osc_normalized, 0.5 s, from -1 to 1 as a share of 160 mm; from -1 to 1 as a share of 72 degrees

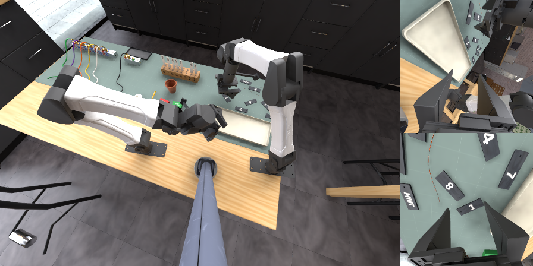R 438 -84 41, -1 5 -100, -97 -26 0, 75. L 211 -8 142, 50 -65 -58, 35 -46 82, 56. Camera -101 9 622, 41 6 -91, 16 -99 0

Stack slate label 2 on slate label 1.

[0.213, -0.413, 0.004, -0.010, -0.004, -0.773, -1.00, 0.000, 0.000, 0.000, 0.000, 0.000, 0.000, -0.49]
